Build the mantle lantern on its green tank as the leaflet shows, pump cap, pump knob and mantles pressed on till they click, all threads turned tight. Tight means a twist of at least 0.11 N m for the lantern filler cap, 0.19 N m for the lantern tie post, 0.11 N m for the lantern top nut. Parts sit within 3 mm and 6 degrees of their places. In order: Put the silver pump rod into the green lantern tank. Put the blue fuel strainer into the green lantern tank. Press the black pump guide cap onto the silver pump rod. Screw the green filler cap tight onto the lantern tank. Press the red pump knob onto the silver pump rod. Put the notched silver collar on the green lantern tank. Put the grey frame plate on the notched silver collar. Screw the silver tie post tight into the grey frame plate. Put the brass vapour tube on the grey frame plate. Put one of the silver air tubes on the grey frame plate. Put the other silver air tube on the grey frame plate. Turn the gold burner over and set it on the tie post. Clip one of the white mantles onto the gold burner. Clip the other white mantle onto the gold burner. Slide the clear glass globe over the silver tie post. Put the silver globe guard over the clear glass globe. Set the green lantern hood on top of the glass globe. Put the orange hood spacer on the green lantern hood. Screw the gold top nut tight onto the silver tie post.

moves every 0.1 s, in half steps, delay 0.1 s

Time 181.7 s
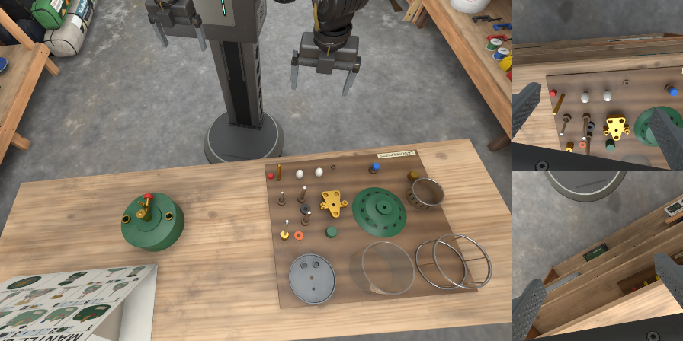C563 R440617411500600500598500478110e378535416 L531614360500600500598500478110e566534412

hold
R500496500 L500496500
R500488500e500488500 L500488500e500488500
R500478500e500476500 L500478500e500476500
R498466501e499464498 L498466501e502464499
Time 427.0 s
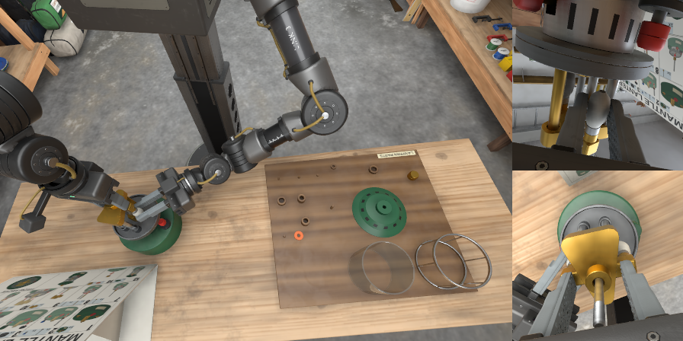C563 R412627294501600500401501514046e365534328 L418640292416501446554500416021e531613345

R498508501 L496500502
R498506501 L498502501
R498502501 L498506501
hold
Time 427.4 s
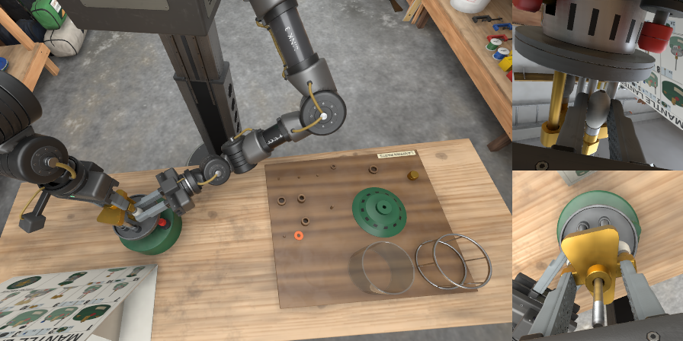C563 R412627294500600500401500514046e365534328 L417640292416498446554500416021e530614345

hold
L502506499499500498500
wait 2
L501506502499500498510
hold
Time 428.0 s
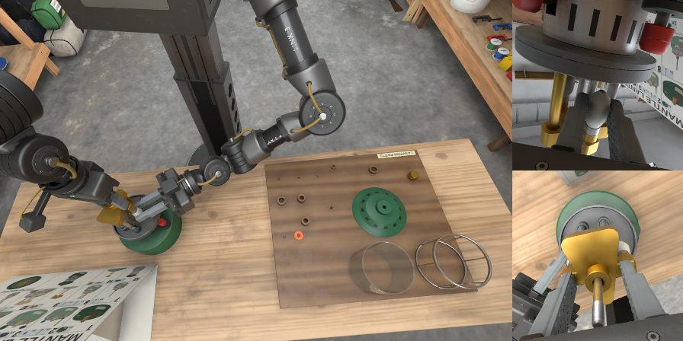C563 R412627294500600500401500515046e366534328 L417640292416498446554500416021e530614345

hold
L502504499
R500490500 L511502506
R500466500 L531500519
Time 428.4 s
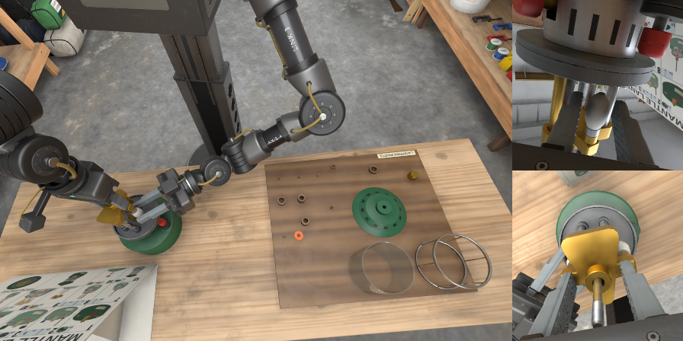C563 R412627294500600500401500514046e366534328 L417640292416498446554499416031e530615345

R500434500 L557500524502500495500
R501408502 L586500520506500484500
R495414509494504492500 L608502505510500473500e593420506
R485442520486510475500 L624504487515502465500e597396501
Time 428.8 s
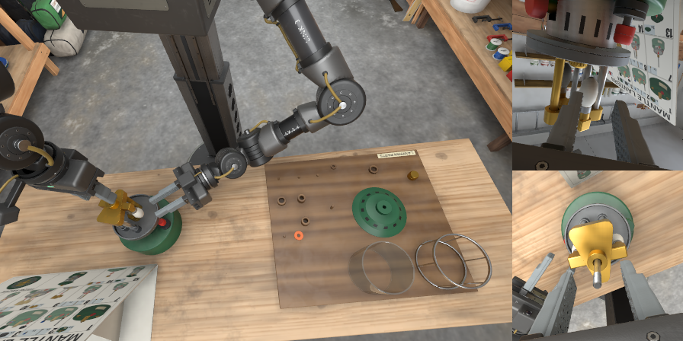C563 R412613294501600499401501515046e365527329 L431641296416506446554498416031e540610349

R473476528479514459500 L630504476516502458500e594382503
R464500532475516450500 L631504473517504455500e585380512
R462510537474518444500 L631504475519504454500e571384516
R466512542476518443500 L636502475519504454500
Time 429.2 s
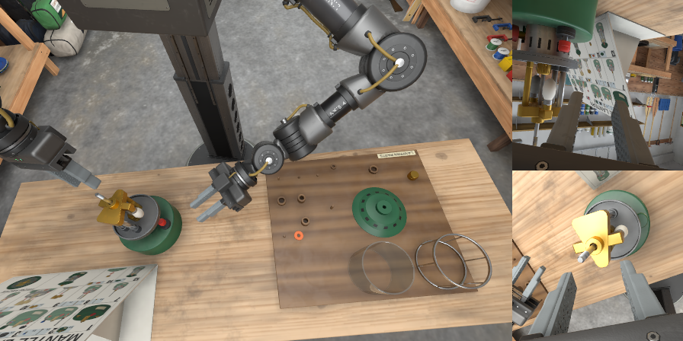C563 R407609299527595483407530522046e337526332 L457642292421535450551492414031e559588350

R471510542478518442500e339598565 L643502476519504454500
R473510541480516441500e348610581 L647504474520506453500
R468510541480516441500e358622603 L645502475520506453500
R464510541481514440500 L640502475521506455500
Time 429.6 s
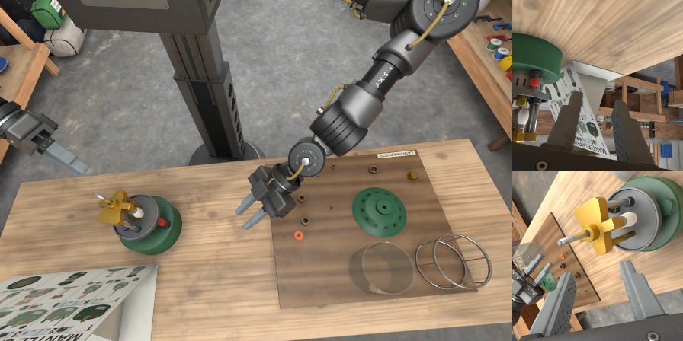C563 R401611308558573465430567524046e304544344 L486642287435564458545488411031e569568355

R461518540483512439500 L639498476521508455500
R461538540483510439500 L643498476523508454500
R467568533484508450500 L646498477523508454500
R478602519489504467500 L646500477524508456500
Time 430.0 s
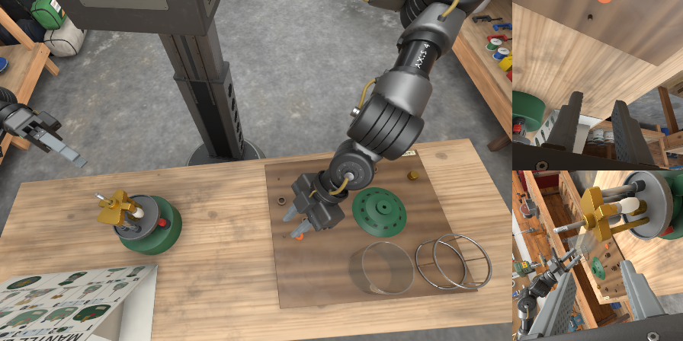C563 R393616316578541453464591520046e283572369 L514642283457586472537488408031e571560355

R490622507495502485500e516586539 L643498476524508456500e469478448
R498624501e526570514 L637498477525508458500e461476439
R500610500e528558507 L626496477522508461500
R501594502e527548505 L608494481520508467500
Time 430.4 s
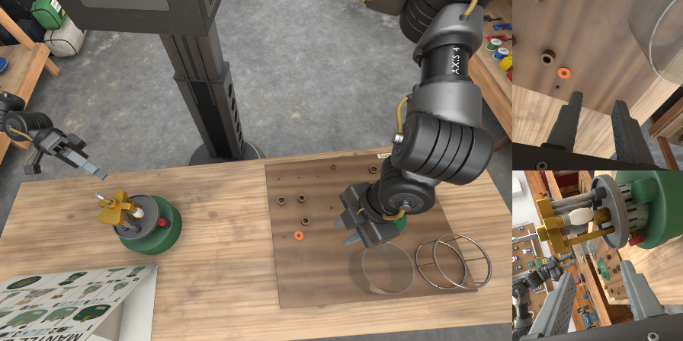C563 R391639317581531451473595517046e284590381 L542642279482598488529494404031e566556346

R499570503e523536503 L586494487516506473500
R499552503e518528501 L568494491512504479500
R501534502e512518501 L545496493509504485500e472488469
Re506508499 L522498494
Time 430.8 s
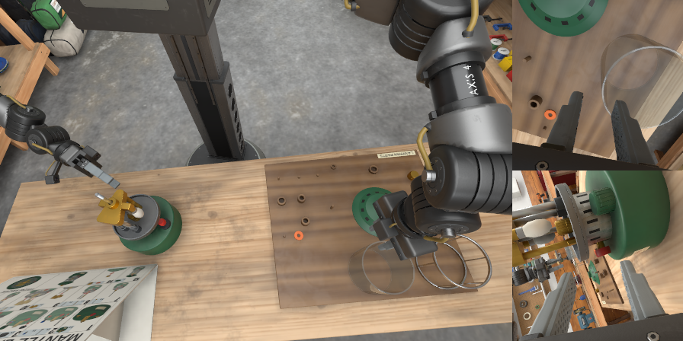C563 R391652318581531450474595517046e288598381 L559641276497600499524500403031e558554336

L506498495500500496500
hold
hold
L498522501500500500487
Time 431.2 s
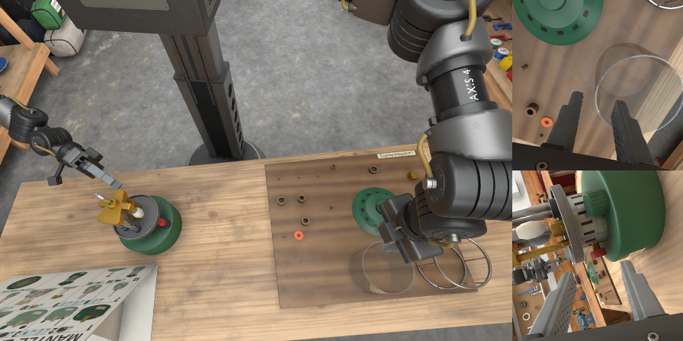C563 R391653318581531450474595517046e289599381 L561641276500600500524500403031e556552333

L496546502
L498560501
L499558498
L500548500
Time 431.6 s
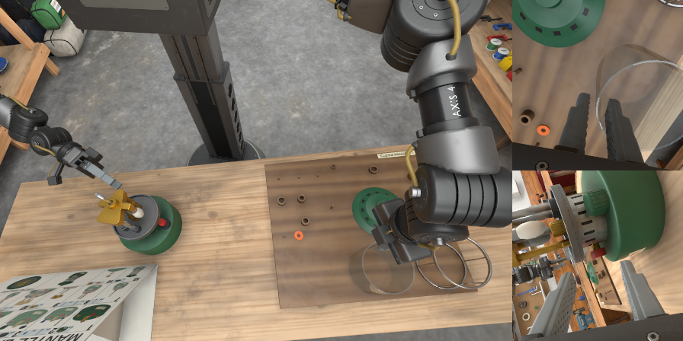C563 R391653318581531450473595517046e289599381 L560649276500600500524500403018e555556332

L498534501
L498518501
hold
L500500500
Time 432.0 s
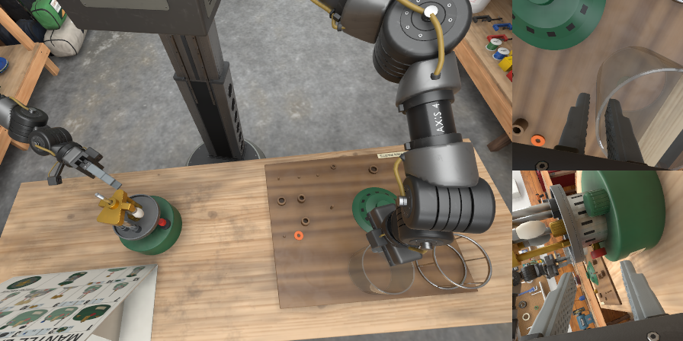C563 R391653318581531450473595517046e289599381 L560656276500600500524500403018e553561331

hold
hold
L500500500500500500482
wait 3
L500492500
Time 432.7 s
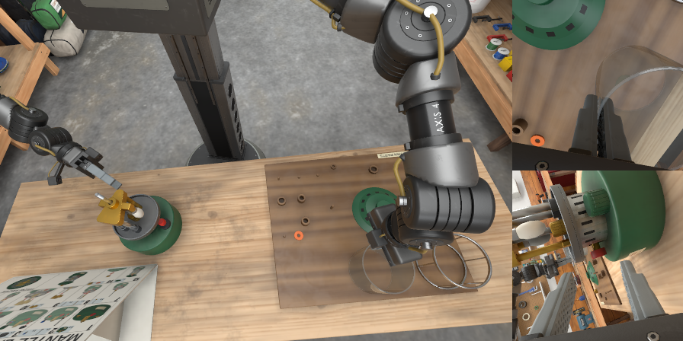C563 R391653318581531450473595517046e289599381 L560656276500600500524500403003e553561331

L500480500
L488466503500504500500
L468454508500508500500
L441446512499512498500
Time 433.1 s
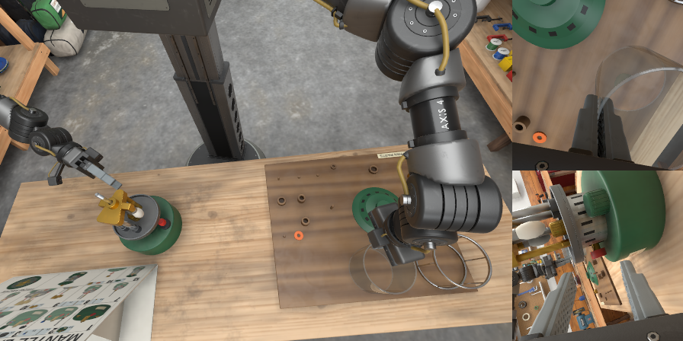C563 R391654317581532450473595517046e289599381 L560653276500600500523500403003e554559332

L414440515500518500500e515462513
Re499502503 L395434520498522501500e510450507
L386432524500524500500e499440498
R498500501 L381430524500526500500e485436487
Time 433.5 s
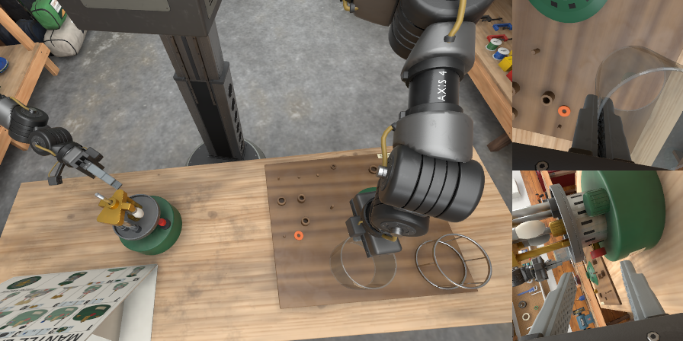C563 R391653318581532450473595517046e289599381 L544641279501600500512500401003e557551334

L379432525501526502500e476432480
L379432525501526502500e469438477
L379432525501526502500e459434473
L379430525501526502500e451438470
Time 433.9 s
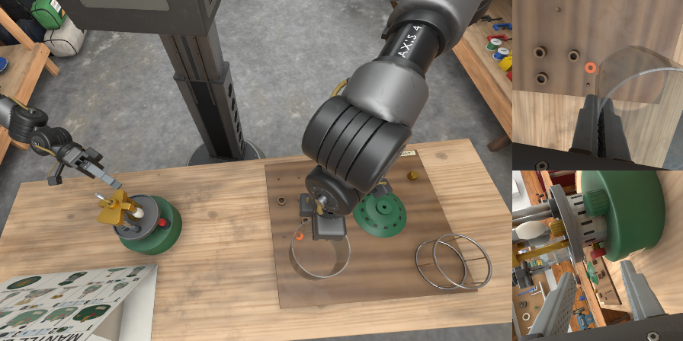C563 R391654318581531450474595517046e289599382 L521628284501600500494500400003e553538331

L381430524500526500500e445434470
L378430523498526501500e433432469
L381432524500526500500e429436471
L379430525501526502500e423442472
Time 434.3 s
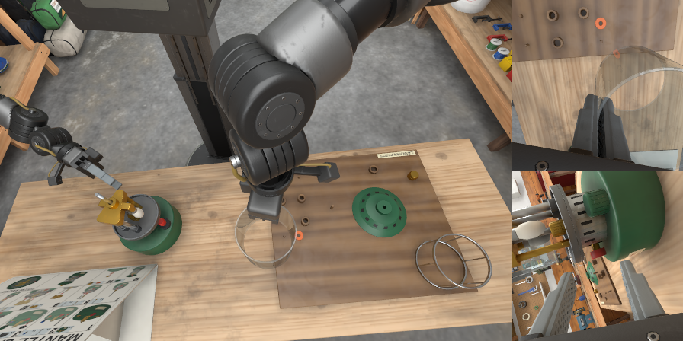C563 R391654318581531450473595517046e289599382 L497614288501600500476500403003e541525325

L378428523501526502500e415430478
L377430524499526503500e407428484
L381432524498524501500e406436488
L381432524500524500500e406446492
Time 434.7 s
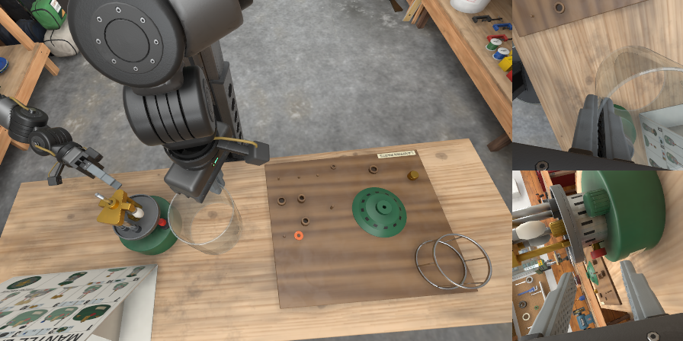C563 R391654317581531450474595517046e289599382 L473600293500600500459500409003e524512320

L383430523500526500500e404448498
L381430524499526503500e402452503
L381432524499526503500e401444515
L381440524499526503500e394442524
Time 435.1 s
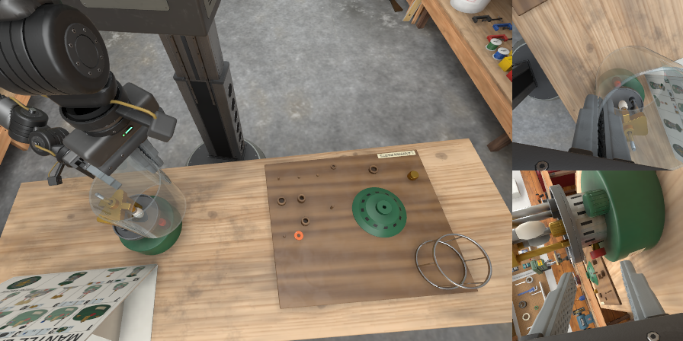C563 R391654318581531450474595517046e289599382 L449587298501600500443500418003e504501319

L384454525498524501500e392456523
L402492521498520501500e411490508
L433540513498514501500e439524486
L469574505501508502500e468544473
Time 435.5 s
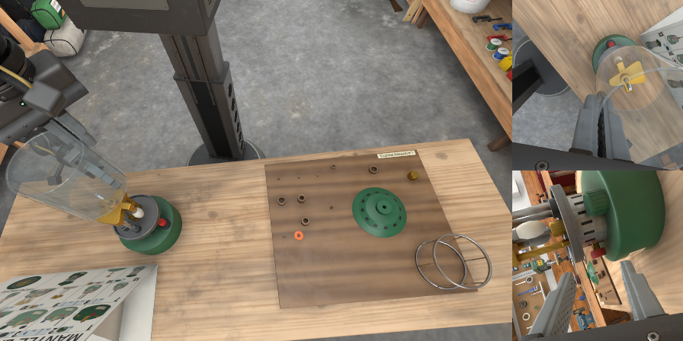C563 R391653318581531450474595517046e289599382 L425578303500600500430500429003e483493322

L493576499e489554466
L504562498
L503544501
L499526503
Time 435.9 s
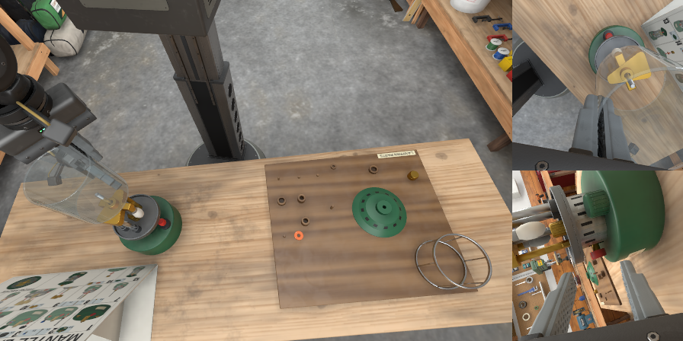C563 R391654317581532450473595517046e289599382 L421593303500600501427500431003e479503317

L497510503
hold
hold
hold
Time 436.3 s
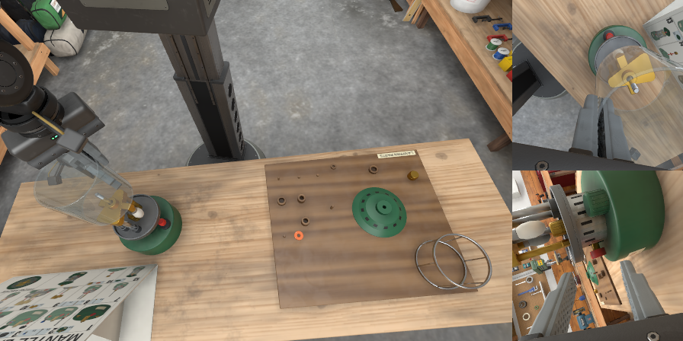C563 R391654318581531450474595517046e289599382 L421596304500600500427500431003e479505315

L502498499498500501500
hold
L499504503
L499516503
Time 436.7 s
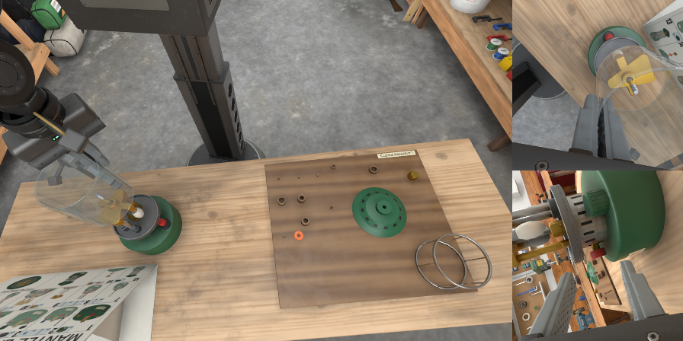C563 R391654318581532450473595517046e289599382 L421596303500600500427500431003e479505315

L500526500498500501500
L500530500
L500538500
L501550502
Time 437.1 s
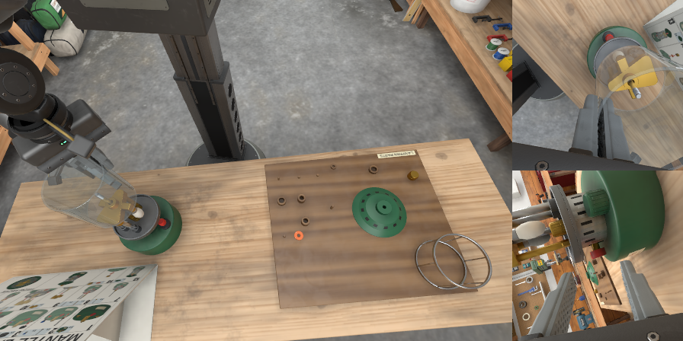C563 R391654318581531450473595517046e289599382 L421601303500600499428499431003e478508314

L501562502
L501570502
L500568500e481546487
L500558500e482538490
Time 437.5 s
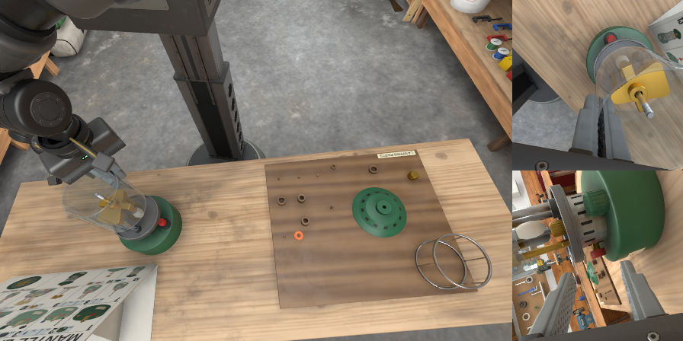C563 R391654318581531450473595517046e289599382 L421613304500600499427499431003e477517310

L500546500e488530492
L501534502498500501500
L501522502
L501512502
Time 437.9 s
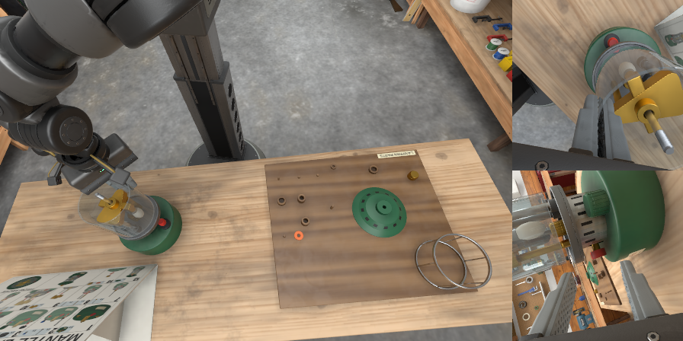C563 R391654318581531450474595517046e289599382 L421624303500600499427500431003e474523308

L500508500
L500506500
L500508500
L500512500
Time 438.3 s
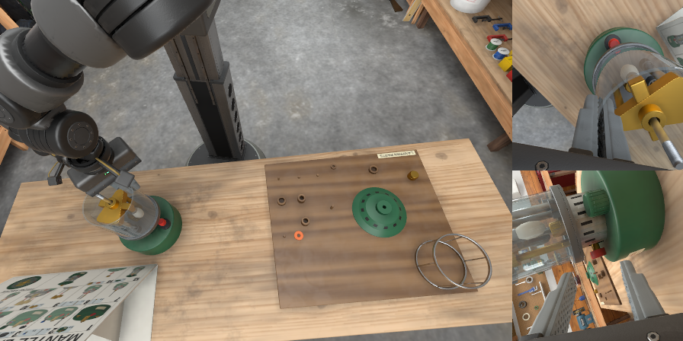C563 R391654318581531450473595517046e289599382 L421626303500600499427499431003e474525308

L501512502
hold
L500500500
hold
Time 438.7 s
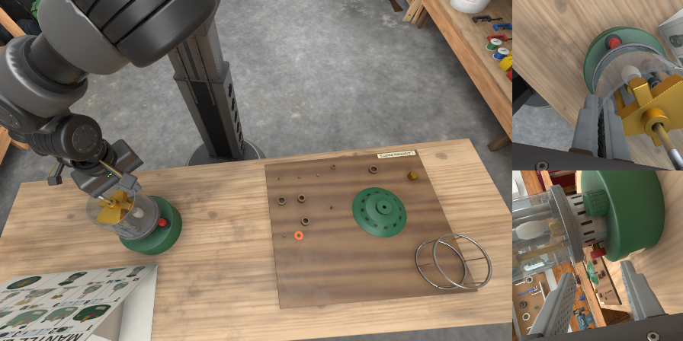C563 R391654318581531450474595517046e289599382 L421628304500600499427499431003e474527308

hold
L500502500500500500511
hold
hold
hold
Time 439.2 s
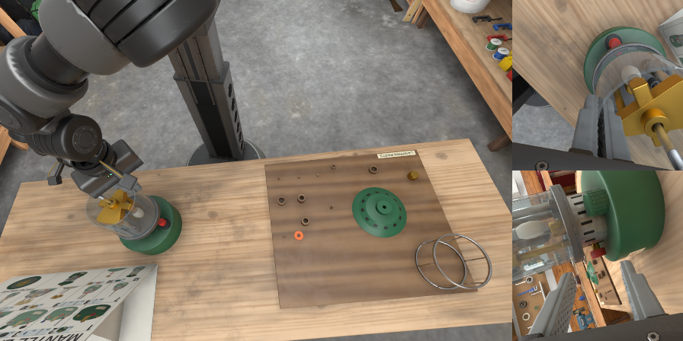C563 R391654318581531450473595517046e289599382 L421628304500600499427499431004e474527308

hold
hold
L500486500
L500462500
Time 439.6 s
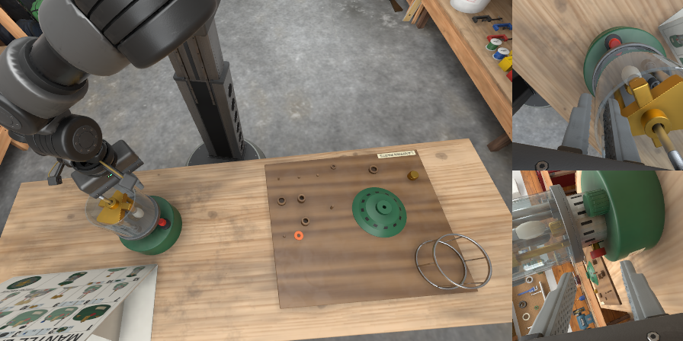C563 R391654318581531450474595517046e289599382 L421629304500600499427499431014e474527308

L514442498499500498500
L540436497498500496500
L573454491496502495500
L608488486493502494500e583476504
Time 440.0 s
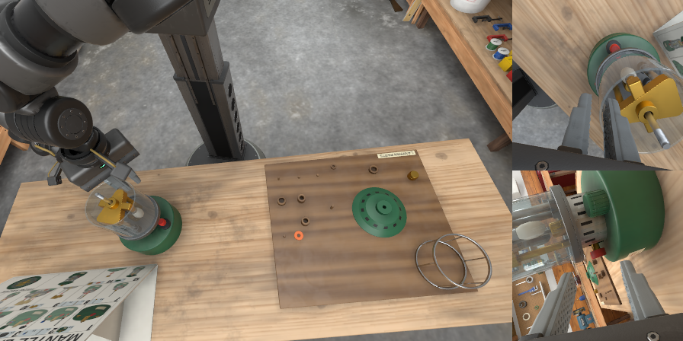C563 R391654318581531450474595517046e289599382 L426618303501600498427499431014e478520309

L630518480493502494500e596494502
L636528479492502493500e600504502
L636528479492502493500e600510507
L633528483490502493500e606524511
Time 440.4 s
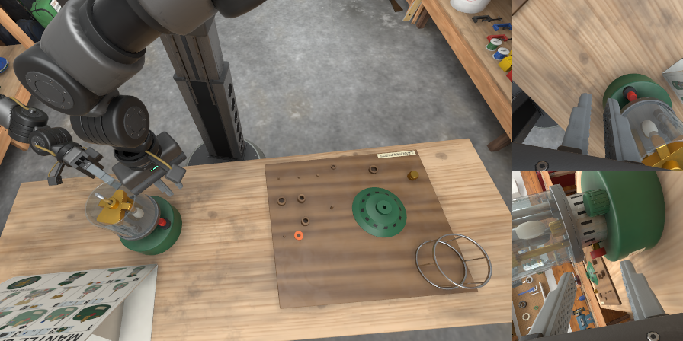C563 R391653318581532450473595517046e289599382 L451621299505600492426499433014e496518310

L635528482490502493500e615538515
L635528482491502491500e616538522
L637528481491502491500e617550530
L634528480492502493500e613542540
